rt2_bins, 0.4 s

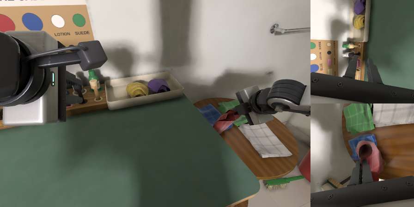R 495 -384 776, 64 -8 -77, -77 -17 -62, 4. L 396 96 978, 76 -9 -64, -64 8 -77, 24. Base. Head -10 37. Camera 126 -15 1134, 79 -14 -60, -17 -99 0

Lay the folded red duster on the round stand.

0 108 125 113 126 137 129 245 128 128 128 128 128 128 200 128 128 128 128 128
